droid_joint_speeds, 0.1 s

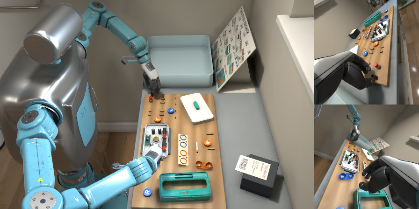R joints 110 74 -117 121 120 -32 -40, 420 -203 130, 0 25 -97, 42 88 23, 19, tips 15 30 124, 24 64 125, 6 64 126. L joints 57 89 -70 131 77 -37 -3, 380 293 71, 0 -1 -100, -70 71 0, 23, tips 15 -28 124, 24 -66 126, 6 -66 125. Torso joints 267. Base. Camera 513 -891 1067, -7 73 -68, 100 5 -5

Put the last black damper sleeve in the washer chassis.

[0.00, 0.00, 0.00, 0.00, 0.00, 0.00, 0.00, 0.80, 0.000, 0.000, 0.000, 0.000, 0.000, 0.000, 0.000, 0.000, 0.000, -0.09, -0.08, -0.06, -0.07, -0.18, 0.10, 0.07, 0.76, 0.000, 0.000, 0.000, 0.000, 0.000, 0.000, 0.000, 0.000, 0.000, 0.000, 0.000, 0.000, 0.00]
